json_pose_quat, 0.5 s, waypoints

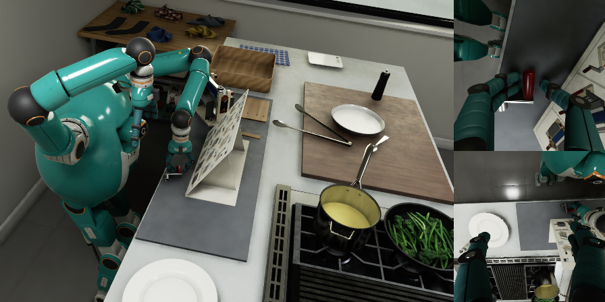R 277 -265 405, 0 0 -100, 0 100 0, 126, tips 0 -75 146, 12 74 147, -12 74 147. L 324 1 31, 0 -3 -100, 96 29 -1, 32, tips 0 25 146, 12 -24 146, -12 -25 147. Base. Camera 591 -1150 1078, -6 78 -62, 98 16 10
{"right": {"position": [0.277, -0.265, 0.405], "rotation": [0.001, 0.001, 1.000, 0.002], "gripper": 0.126, "thumb": [0.000, -0.075, 0.146], "index": [0.012, 0.074, 0.147], "middle": [-0.012, 0.074, 0.147]}, "left": {"position": [0.324, 0.001, 0.031], "rotation": [0.010, 0.596, 0.803, -0.014], "gripper": 0.032, "thumb": [0.000, 0.025, 0.146], "index": [0.012, -0.024, 0.146], "middle": [-0.012, -0.025, 0.147]}, "base": [0.000, 0.000, 0.000]}

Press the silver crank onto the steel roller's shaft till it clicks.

{"right": {"position": [0.278, -0.265, 0.405]}, "left": {"position": [0.324, 0.001, 0.028], "index": [0.012, -0.023, 0.146], "middle": [-0.012, -0.024, 0.147]}}
